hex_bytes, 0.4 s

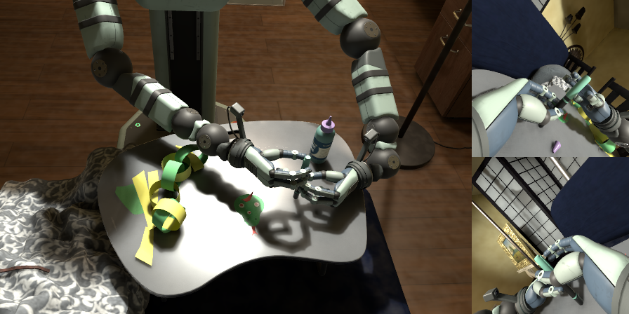R 175 607 514, 99 -8 7, 7 -3 -100, 29, tips 13 18 105, 20 60 105, 5 60 105, -9 34 53. L 187 665 513, -99 2 14, 14 -4 99, 7, tips 14 -28 105, 20 -47 106, 5 -48 105, -9 -37 47. Camera 932, 5 75 65, 100 -7 0

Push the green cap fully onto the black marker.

9188077B78017EC7F89FF80080080080080080080D80780080080280C800800800800800800FFF800800800800800800800800800800800800
